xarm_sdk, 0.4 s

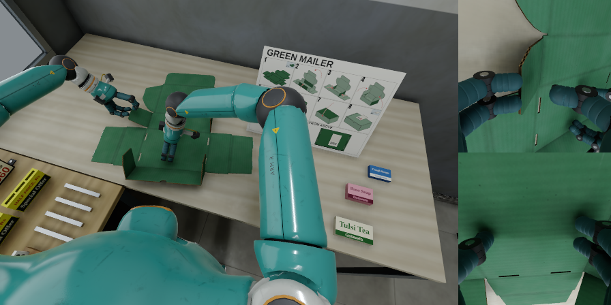R 469 82 21, -5 32 -95, -100 -2 4, 81, tips 0 -50 145, 12 48 147, -12 48 147. L 591 240 55, 1 -57 -82, 0 -82 57, 24, tips 0 22 129, 12 -18 129, -12 -19 129. Base. Camera 99 -154 706, 47 3 -88, 8 -100 1
right.set_servo_cartesian([469.2, 82.0, 21.4, 177.4, 18.5, -89.9])
right.set_gripper_position(547)
right.move_thumb(0.0, -50.4, 145.4)
right.move_index(11.5, 47.7, 146.6)
right.move_middle(-11.5, 47.9, 146.8)
left.set_servo_cartesian([590.8, 239.8, 54.7, 145.2, -0.5, 0.5])
left.set_gripper_position(159)
left.move_thumb(0.0, 22.0, 129.4)
left.move_index(11.5, -18.5, 129.0)
left.move_middle(-11.5, -19.0, 128.9)
base.move(0.0, 0.0, 0.0)

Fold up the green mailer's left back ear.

right.set_servo_cartesian([466.0, 80.2, 8.1, 177.6, 18.3, -89.6])
right.set_gripper_position(597)
right.move_thumb(0.0, -52.4, 146.4)
right.move_index(11.5, 57.4, 147.4)
right.move_middle(-11.5, 47.8, 146.9)
left.set_servo_cartesian([590.1, 216.6, 75.5, 136.7, -0.4, 0.2])
left.set_gripper_position(156)
left.move_index(11.5, -18.7, 129.8)
left.move_middle(-11.5, -18.0, 130.6)
base.move(-0.1, -0.1, 0.0)
